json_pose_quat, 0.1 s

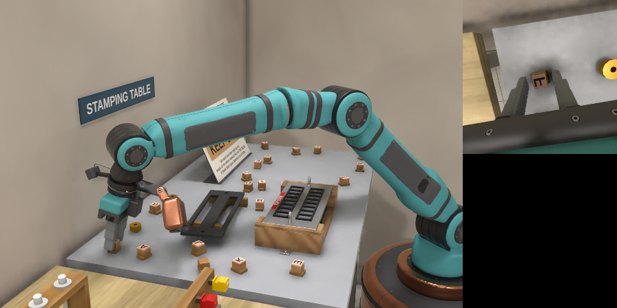R 991 441 28, 24 -5 -97, -22 -98 0, 37. Camera 714 1428 527, 1 -96 -29, -100 -1 -1
{"arm": {"position": [0.991, 0.441, 0.028], "rotation": [0.013, 0.987, -0.109, 0.121], "gripper": 0.037}}

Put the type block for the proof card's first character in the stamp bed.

{"arm": {"position": [0.990, 0.441, 0.028], "gripper": 0.014}}
